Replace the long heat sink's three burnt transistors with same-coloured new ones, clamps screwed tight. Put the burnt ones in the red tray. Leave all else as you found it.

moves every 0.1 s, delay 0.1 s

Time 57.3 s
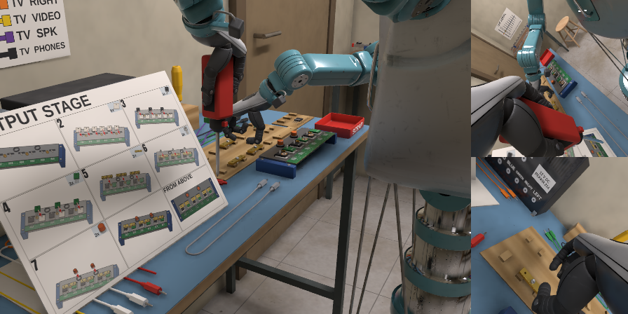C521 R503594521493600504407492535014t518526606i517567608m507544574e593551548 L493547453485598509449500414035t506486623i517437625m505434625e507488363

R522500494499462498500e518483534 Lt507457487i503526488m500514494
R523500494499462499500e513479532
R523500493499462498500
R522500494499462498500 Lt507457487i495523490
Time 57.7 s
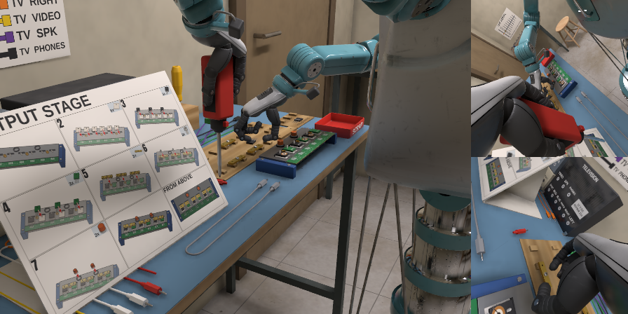C521 R512594518494600501402494481014t518526606i517568608m507544574e600545562 L493547453485599509449500414035t506486623i525438625m506434626e507488363

R522500494499462498500
R520501494500463499500
R518502495500465499500 Lt510458488i503526488
R514506496500473499500
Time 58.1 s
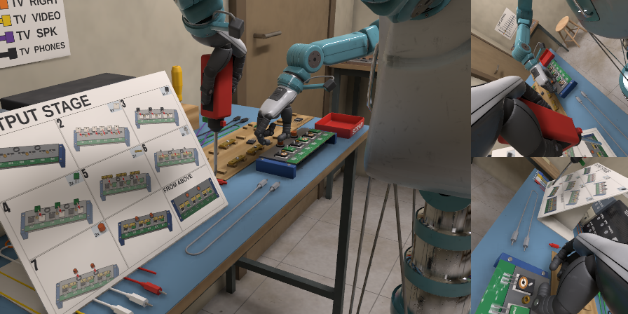C521 R522594515497600498426496433014t518526606i517568608m507544574e601536569 L493547453485598509449500414035t503486623i516437625m505434625e507488363

R511509496500483499500
R506507498
R503503500500498499500
R501501500
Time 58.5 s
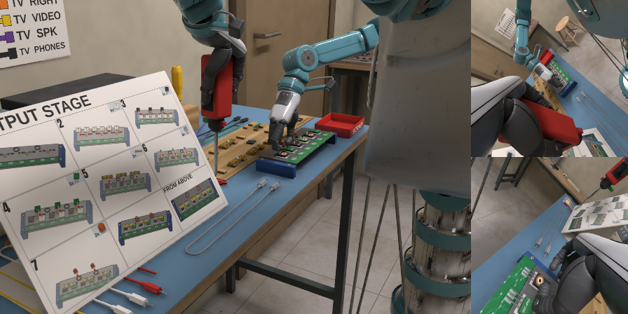C521 R526596514498600498447497415014t518526606i517568608m507544574e600535569 L493547453485599509449500414035t503485623i519438625m505434626e507488363

hold
hold
R499505500
R499509500500501500500
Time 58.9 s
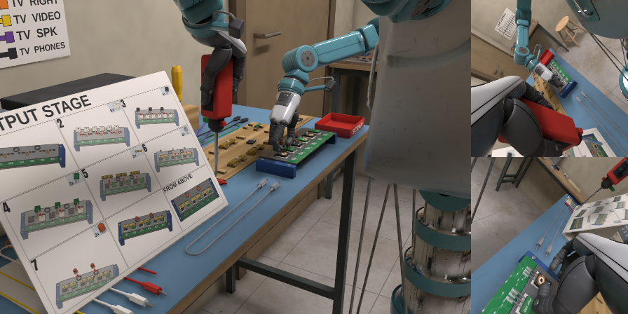C521 R527597514499600498447498415014t518526606i517568608m507544574e599535569 L493547453485599509449500414035t503485623i519438625m505434626e507488363

R500510499 Lt509458488
R500508499
R500504500
hold
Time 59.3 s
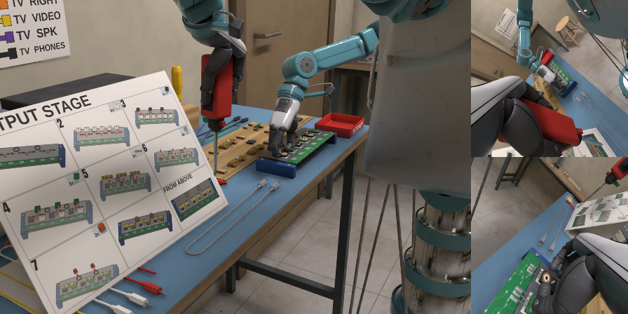C521 R526600513499600498447498416014t518526606i517568608m507544574e599537568 L493547453485599509449500414034t502485623i519438625m505434626e507488363

Rt500503500i500497500
Rt500505500i501495500
hold
Ri501495500
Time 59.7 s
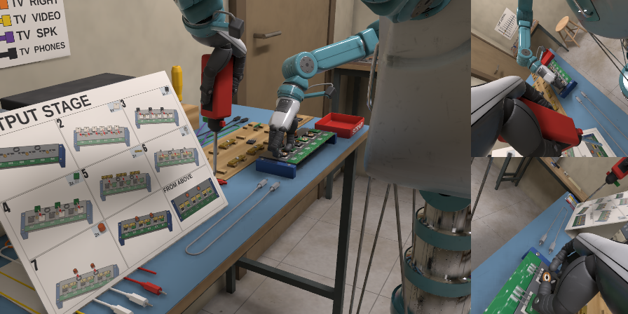C521 R526600513499600498447498416010t518529606i518564608m507544574e599537568 L493547453485599509449500414034t502485623i519438625m505434626e507488363

Ri500495500
Rt499497500i500495500
Rt499500499i500499499
Rt500504498i501497497m500500498
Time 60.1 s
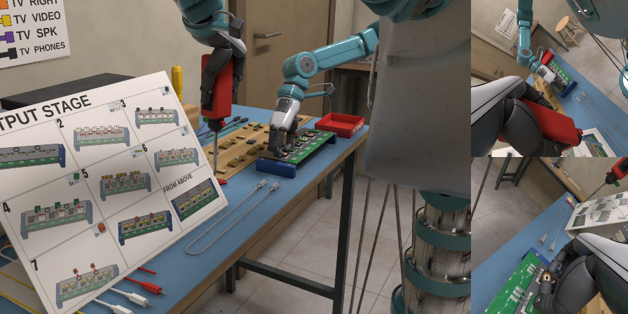C521 R526600513499600498447498416008t518529606i518560608m507544574e599537568 L493547453485599509449500414034t502485623i519438625m505434626e507488363

Rt501507497i501495496m500500497
Rt500505498i500495498m500500497
Ri501494497m500500497
R500500500m500500497
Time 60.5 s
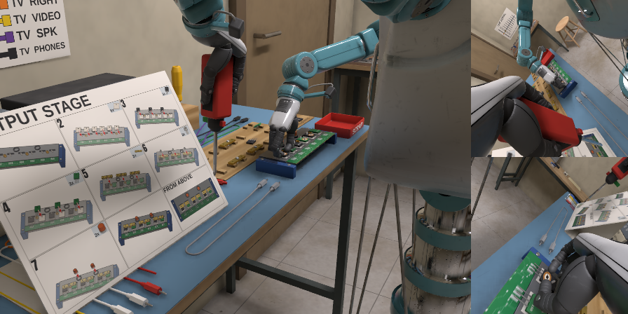C521 R527600513499600498447498415007t518531606i518562608m507544571e599537568 L493547453485599509449500414034t502485623i519438625m505434626e507488363

R500498500m500500497
R500496500
R500494500m500500497
R500493500
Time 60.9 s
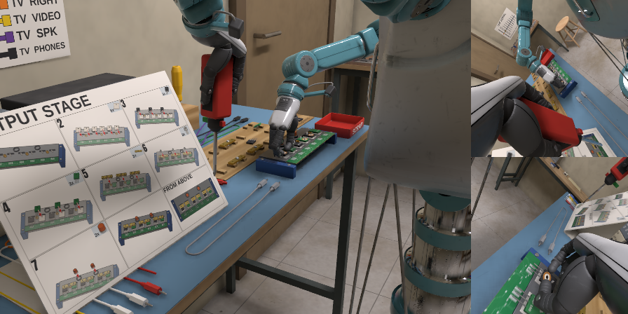C521 R526599513499600498447498415007t518531607i518562608m507544567e600537568 L493547453485599509449500414034t502485623i519438625m505434626e507488363

R500492500m500500497
R500492500
R500492500m500501498
R500494500
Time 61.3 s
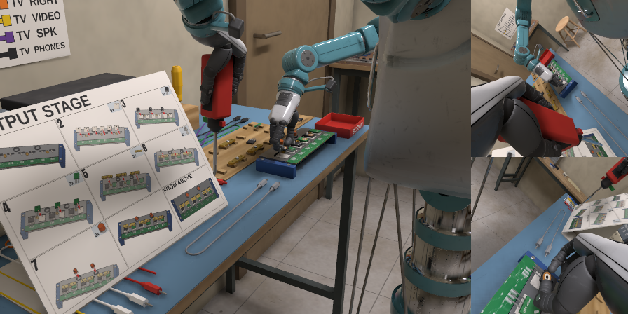C521 R526596513499600498447498415007t518531607i518562608m507544564e599536569 L493547453485599509449500414034t502485623i519438625m505434626e507488363

Lt509459488m499515494
hold
hold
R506495510
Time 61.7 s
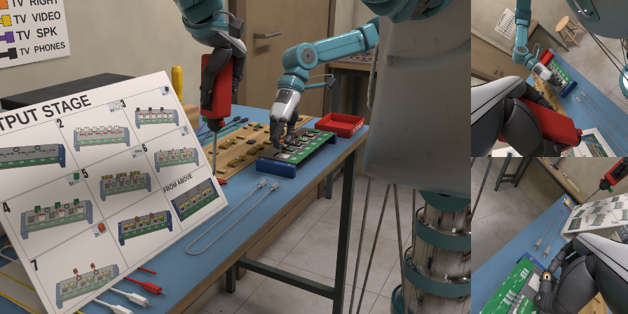C521 R526595513499600498447498415007t518531607i518562608m507545563e599535569 L493547453485599509449500414034t501485622i519438625m504434626e507488363

R513491522
R521494536
R526499546e534491519
R528502550e536490518
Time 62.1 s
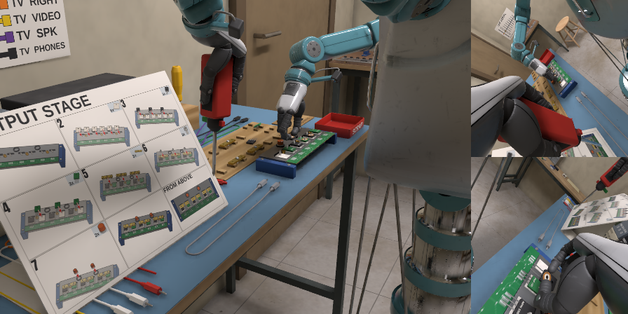C521 R533593524498600498447498416007t518531607i518562608m507545563e606533574 L493547453485599509449500414034t501485622i519438625m503434626e507488363

R528502550t500505497i501493497
R528502550501499499500
R528502551
R528502551
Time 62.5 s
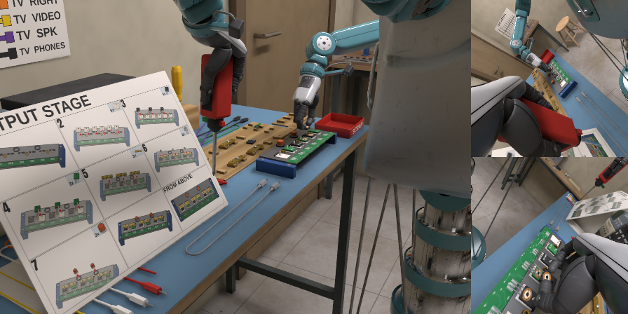C521 R545593546498600499447498415007t518531607i518562608m507545563e622529580 L493547453485599509449500414034t501485622i519438625m503434626e507488363

R528502551
R528502550e523491505
R528502550501500499500e519490504
R528502550
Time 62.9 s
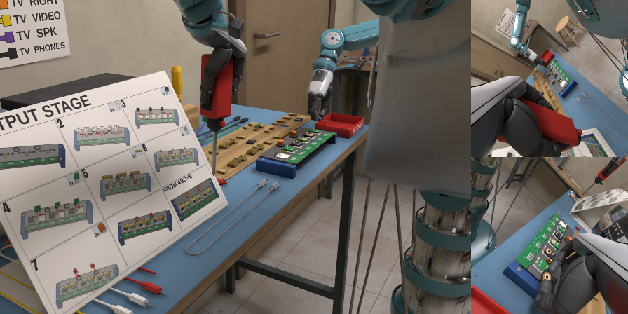C521 R557594567499600499447498415007t518531606i518562608m507545563e634526583 L493547453485599509449500414034t501485622i519438625m503434626e507488363

R527502548
R523502540
R516501530
R509501517501500499500
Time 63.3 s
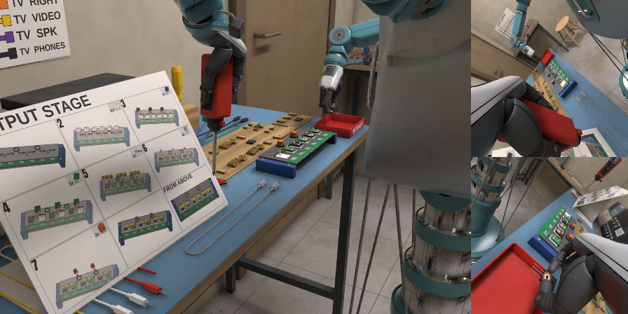C521 R568595586499600499447499415007t518531606i518562608m507545563e639524583 L493547453485599509449500414034t501485622i519438625m503434626e507488363

hold
hold
hold
R500510499
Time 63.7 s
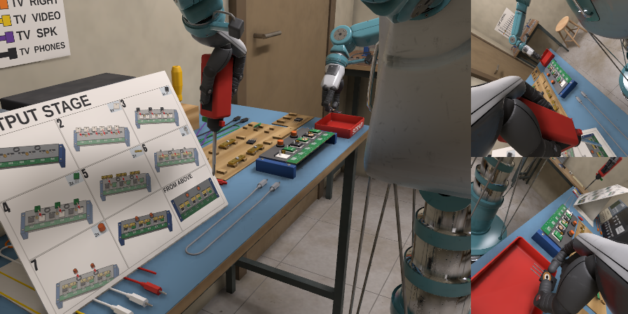C521 R569595588500600500447500415007t518531606i518562608m507545563e639524583 L493547453485599509449500414034t501485622i519438625m503434626e507488363

R501520499
R501525499
R500523500
R501519500
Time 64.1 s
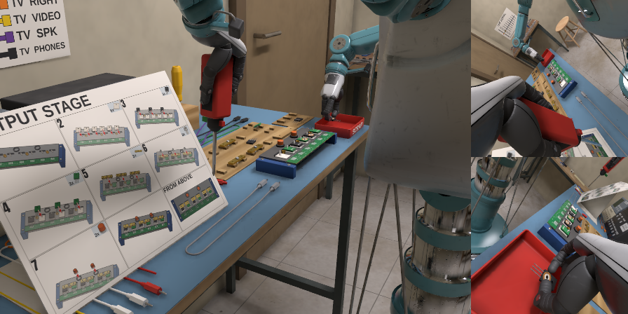C521 R570603588500600500447500415007t518531606i518562608m507545563e638527582 L493547453485599509449500414034t501485622i519438625m503434626e507488363

R500514500t500504498i501495497
R500508500t500501499i500498499e497500500
Rt500499500i500501500
Rt500498500
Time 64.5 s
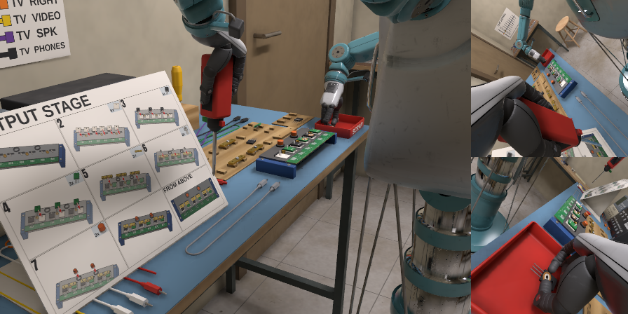C521 R570608588500600500447500415007t518531607i518562608m507545563e635530581 L493547453485599509449500414034t501485622i519438625m503434626e507488363

Rt500497500i500502500
Rt499497500i499505500m500499504
Ri499504500m500500506
Rm500500506
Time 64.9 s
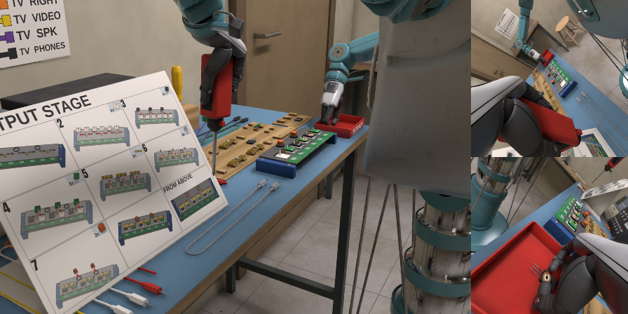C521 R570608588500600500447500415012t518528606i517565608m507544565e635530581 L493547453485599509449500414034t501485622i519438625m503434626e507488363

Rm499500506 Lt509459488i501526488
Rm499499505
hold
Rm500500502 Li500524489
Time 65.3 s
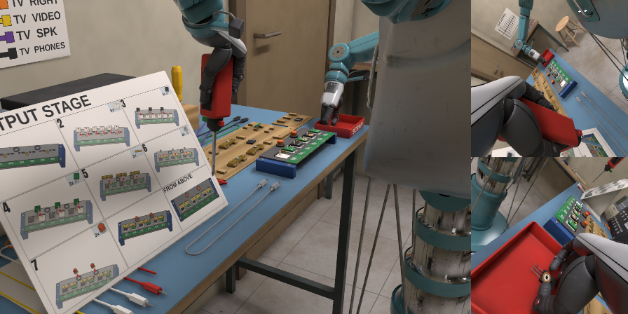C521 R570608588500600500447500415013t517527606i517567608m506544573e635530581 L493547453485599509449500414034t500485622i520439625m504434626e507488363

hold
hold
R500487500 Lt511464492m500513495
R500474500500501500500t500499500i500501500 Lt511467494i503522490m500512496
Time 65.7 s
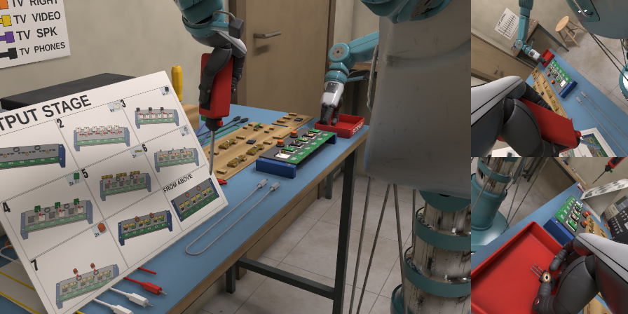C521 R570608588500600500447500415013t517527606i517567608m506544574e635530581 L493547453485599509449500414034t498485622i517438625m503434625e507488363

R497467504500506500500 Lt511470495i504521491m501511496
R492469507500513500500 Lt509471495i504519492m501509497
R488479510499523501500 Lt507471495i502516493m501508497
R487491512499530501500 Lt506472496i499512496m500509497
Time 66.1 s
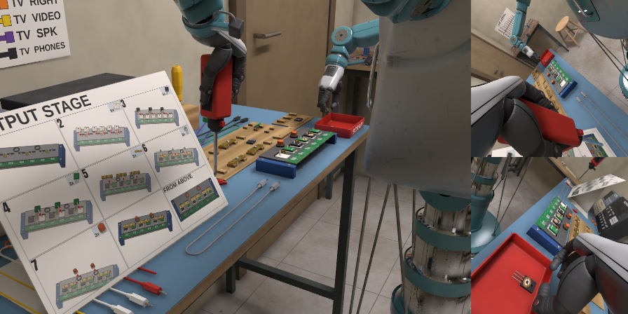C521 R567595590500600500436500423014t517526606i517568608m506544574e640524583 L493547453485599509449500414035t502487623i522440624m503434625e507488363

R486498514499534501500 Lt506473496
R484500515500535501500e508494501
R484500516500535501500 Lm500509497
R484499515500535501500 Li499512495
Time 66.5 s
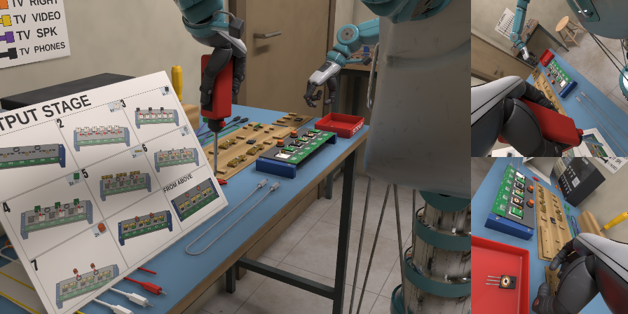C521 R561594596499600500407499463015t517526606i517568608m506544574e644522583 L493547453485599509449500414035t502487623i522439625m503434626e507488363

R484500515500535500500
R484501515500535500500 Lt506474496
R484501514500534501500
R485502513501533501500
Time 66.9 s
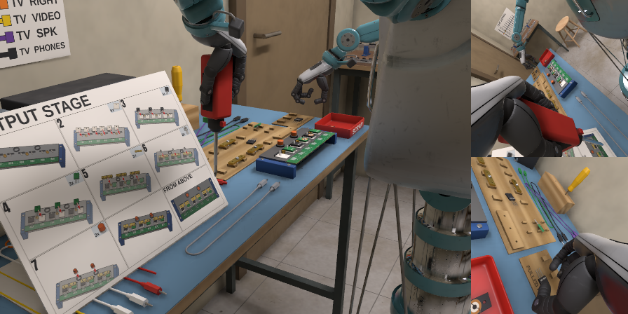C521 R554594603499600500401499513015t517526606i517568608m506544574e644520584 L493547453485599509449500414035t503487623i522439625m503434626e507488363

R486508513501530501500
R487516512501526501500
R492523507501516501500
R497525503
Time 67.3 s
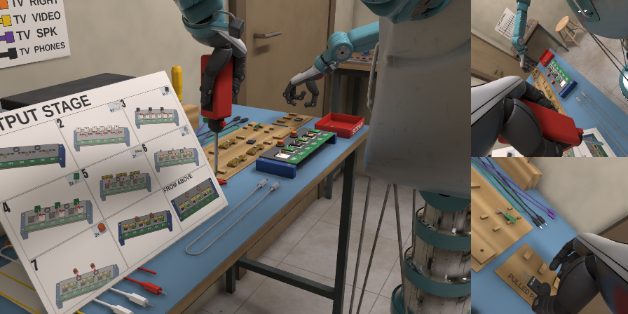C521 R548598608498600501413497550015t517526606i517568608m506544574e639524583 L493547453485599509449500414035t503487623i522438625m503434626e507488363

R501517501
R501507500
hold
hold
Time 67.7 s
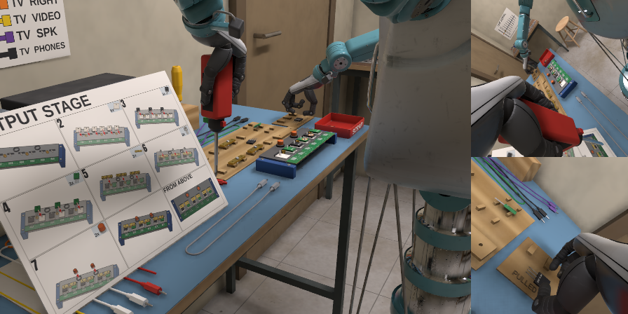C521 R548604608497600502415497552015t517526606i517568608m506544574e636529582 L493547453485599509449500414035t503487623i522438625m503434626e507488363

hold
R500505501500501500500t500501500i500499499 Lt504475496
R499509502t500503499i500497498m500500499
R499511501t500502500i500497500m500500501
R499509500t500501500i500498500m500499500
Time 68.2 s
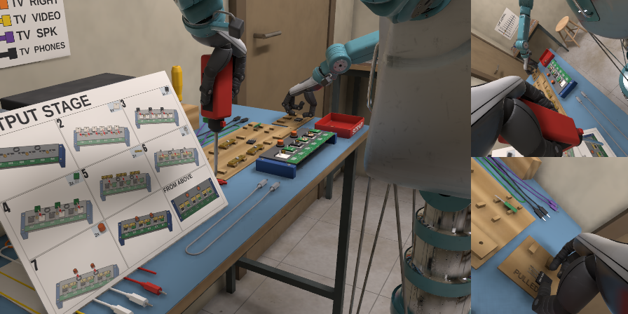C521 R548606608498600502415497553013t517527606i517567607m506544574e636530581 L493547453485599509449500414035t502487623i522439625m503434626e507488363

Rt500504499i500497499m500500498
Rt500499500i500499500m500501500
Rt500502499i500497499m500500499
Rt501503499i501495499m500500497
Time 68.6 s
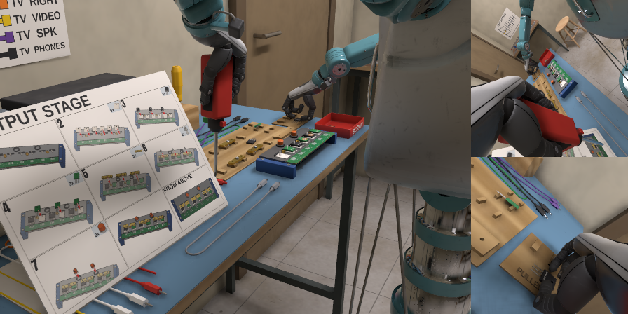C521 R548608608497600502415497553009t517530606i518564607m506544573e635531581 L493547453485599509449500414035t502487623i522439625m503434626e507488363

Rt501506498i501494498
Rt501506498i501494498m500500497
Rt500499502i500500502m500500504
Rt499501502i500498502
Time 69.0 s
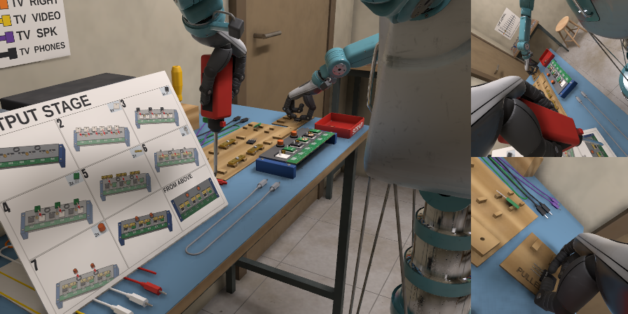C521 R548608608497600502415497553001t518535604i519558605m506543570e635531581 L493547453485599509449500414035t502487623i522439625m503434626e507488363

Rt499501502i500498502
Rt499503501i500496501
Rt500503501i500496501
Rt500503500i500496500
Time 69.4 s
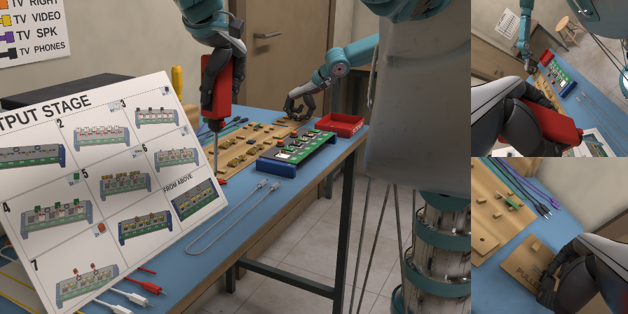C521 R548608608497600502415497553000t517536606i519556608m506543574e635531581 L493547453485599509449500414035t502487623i522439625m503434626e507488363

Rt500503500i500496500
Rt500504500
Ri500498500
Rt500502500i500499500
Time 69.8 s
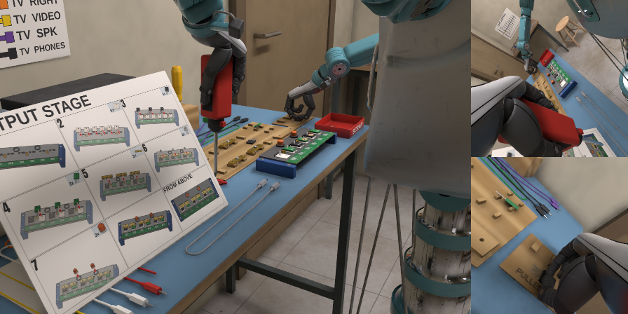C521 R548608609497600502415497553000t517539607i519552608m506543574e635531581 L493547453485599509449500414035t502487623i522439625m503434626e507488363

Rt501502498i501497498m500500499
Rt501505497i501494497m500500497
Rt501507496i501492496
R500499500m500500497
R500496500m500500497
R500494501m500500497
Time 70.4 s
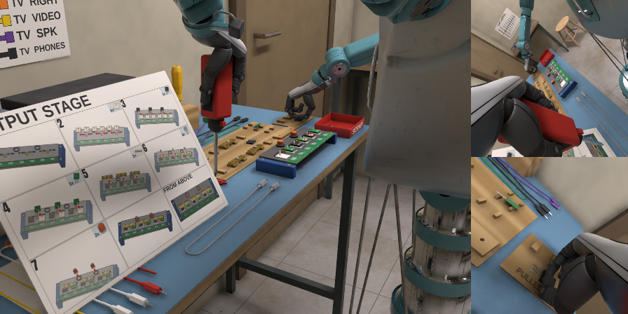C521 R548608608498600502415497553000t518541606i519551607m506543570e635531581 L493547453485599509449500414035t502487623i522439625m503434626e507488363

R500493501t501507496m500500497
R500489500m500500497
R500485500m500500497e502490504
R500488500m500500497
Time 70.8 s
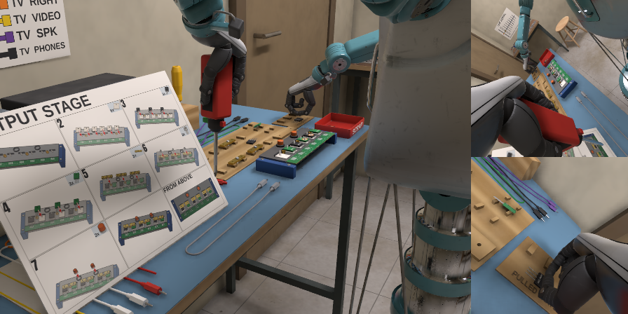C521 R548604609497600502415497553000t518541606i519551607m506544566e636529581 L493547453485599509449500414035t502487623i522439625m503434626e507488363

hold
Rt501505497i501495497m500501497
Rt500501499i500499499m500501498
Rm500501501
R500502500t500500499i500501499m500500502
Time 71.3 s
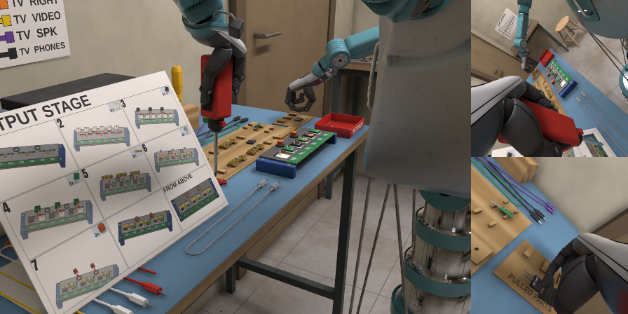C521 R548602609497600502415497553000t518540606i519551608m507544563e636527582 L493547453485599509449500414035t502487623i522439625m503434626e507488363

R500506500t500494500i499508500m500500504
R500507500t500488500i499515500m500499508
Rt500486502i498515501m500499505
Rm500500503
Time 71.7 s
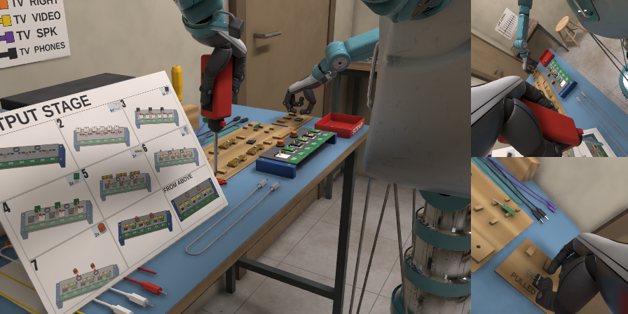C521 R548604609497600502415497553006t517532606i518562607m507544569e636528582 L493547453485599509449500414035t502487623i522439625m503434626e507488363

R501500500t500496500m500500504
hold
hold
Rt500501500i500499500
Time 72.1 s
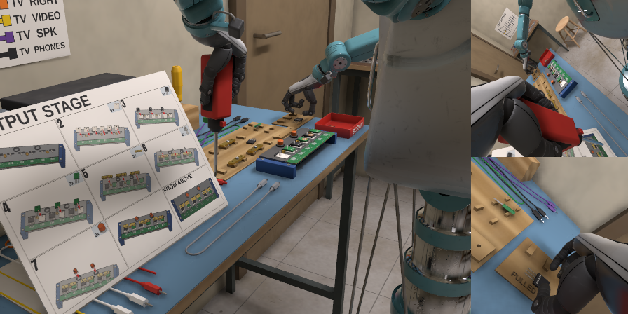C521 R548604609497600502415497553015t518526607i517568608m507543574e636528582 L493547453485599509449500414035t502487623i522439625m503434626e507488363

R500501500
R502506499
R504511498
R503512499
R501510500
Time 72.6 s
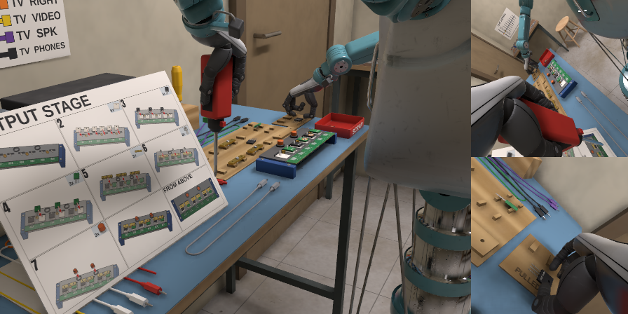C521 R549607608497600502415497553014t518526607i517567608m507543574e636529581 L493547453485599509449500414035t502487623i522439625m503434626e507488363

R500506500
hold
Ri500501500
Rt500502499i500498500
Rt500505500i500496501
